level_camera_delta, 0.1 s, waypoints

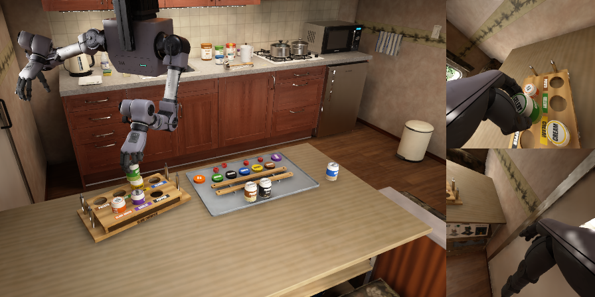R -829 482 1390, 0 100 0, -36 0 -93, 96, tips 15 -12 123, 26 105 124, 5 106 125, -16 106 122, -40 102 103. L -342 651 1050, 0 100 0, 28 0 96, 41, tips 15 -19 124, 23 -76 125, 5 -74 125, -12 -43 56, -28 -40 51. Base. Camera 1673, 0 48 88, 100 -1 0

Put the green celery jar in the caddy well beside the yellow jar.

R500500500 L455517499500510500486t503470491i498518496m500515495r500500500l500501500 B500500500
